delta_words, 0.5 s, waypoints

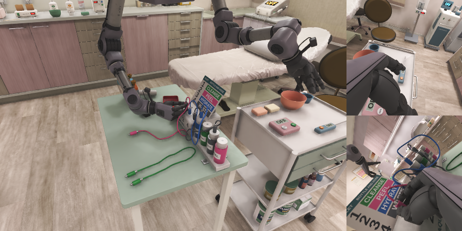R 54 522 851, 89 2 45, 45 0 -89, 8, tips 15 35 124, 21 57 126, 5 57 125, -12 43 56, -28 41 51. L 528 361 699, 36 71 -61, -68 -25 -69, 96, tips 15 12 123, 26 -105 124, 5 -106 125, -16 -106 122, -40 -102 103. Base. Camera 623, 0 57 82, 100 0 0

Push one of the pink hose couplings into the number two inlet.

R left 1 down 6 away 2 tipaway 0 close 8t505539480i498477490m500482490r500500500l500500500 L right 0 B500500500
